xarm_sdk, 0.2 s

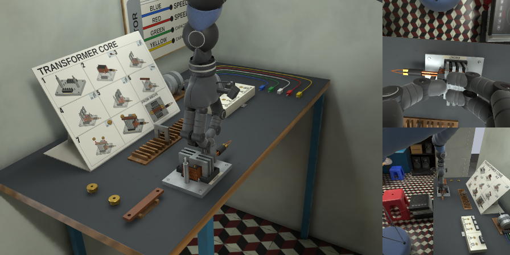R 483 -497 918, -3 0 -100, 84 55 -3, 0, tips 0 -11 159, 15 10 161, -15 10 160. Camera 834 261 1390, -34 -82 -46, -92 40 -5
arm.set_servo_cartesian([483.1, -497.4, 918.1, -178.4, -0.8, 123.1])
arm.set_gripper_position(0)
arm.move_thumb(0.0, -11.1, 159.4)
arm.move_index(15.2, 10.0, 160.5)
arm.move_middle(-15.2, 10.1, 160.3)

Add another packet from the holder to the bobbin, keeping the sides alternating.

arm.set_servo_cartesian([483.3, -497.4, 907.5, -178.5, -0.7, 123.1])
arm.move_thumb(0.0, -4.3, 155.2)
arm.move_index(15.2, 4.0, 157.5)
arm.move_middle(-15.2, 5.1, 157.3)
